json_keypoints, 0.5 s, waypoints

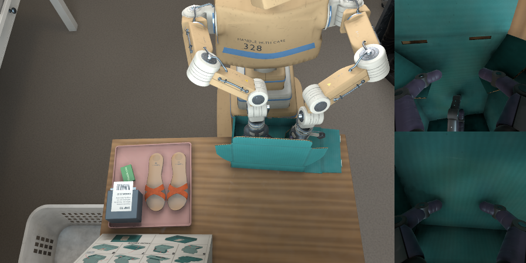R 451 -61 750, 26 0 -97, 1 100 0, 58, tips 0 -37 136, 0 38 137. L 462 74 772, 10 -18 -98, 99 -7 12, 58, tips 0 37 137, 0 -37 137. Base. Camera 1022 -125 2155, -42 -11 -90, -2 99 -11
{"right": {"points": [419.6, -60.9, 865.9, 450.3, -99.9, 749.8, 450.7, -21.4, 750.2], "thumb": [0.0, -36.7, 136.0], "index": [0.0, 38.3, 137.2]}, "left": {"points": [449.9, 95.1, 889.0, 501.0, 71.0, 776.2, 423.9, 76.5, 767.0], "thumb": [0.0, 37.3, 136.6], "index": [0.0, -37.1, 137.1]}, "base": [0.0, 0.0, 0.000]}

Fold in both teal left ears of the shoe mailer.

{"right": {"points": [419.6, -60.0, 858.8, 450.1, -104.8, 742.8, 450.6, -15.8, 742.7], "thumb": [0.0, -40.2, 137.8], "index": [0.0, 44.9, 139.7]}, "left": {"points": [436.3, 170.0, 896.6, 489.0, 145.0, 784.7, 411.8, 150.4, 774.4], "index": [0.0, -36.9, 137.1]}}
